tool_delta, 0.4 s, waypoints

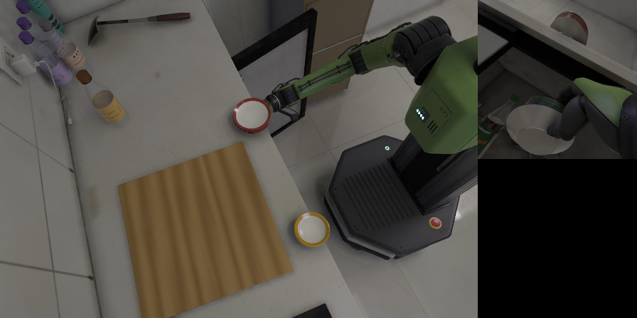R -110 1010 576, -73 47 -49, -39 -88 -26, 27, tips 15 19 124, 24 61 125, 6 61 125, -10 43 55. Base. Camera 1254, -10 90 42, 99 11 0

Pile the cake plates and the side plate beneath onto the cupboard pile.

R409565623515464522485t503529492i498489496m499491495r500500501 B500500500
